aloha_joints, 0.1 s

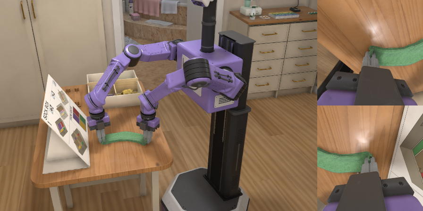R joints 99 -2 57 51 -33 -86 -20, 593 -2 16, -4 0 -100, 100 -1 -4, 5. L joints 127 24 42 121 -58 -55 126, 399 94 15, 3 -4 -100, 58 -81 5, 5. Torso joints 651. Base. Camera 864 1317 917, -34 -80 -48, -92 40 -1
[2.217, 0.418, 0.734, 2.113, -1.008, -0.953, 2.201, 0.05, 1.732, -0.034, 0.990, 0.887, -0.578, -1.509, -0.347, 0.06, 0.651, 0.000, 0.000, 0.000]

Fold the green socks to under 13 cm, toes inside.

[2.245, 0.430, 0.739, 2.124, -0.993, -0.946, 2.228, 0.03, 1.724, -0.037, 0.989, 0.881, -0.578, -1.511, -0.349, 0.07, 0.651, 0.000, 0.000, 0.000]
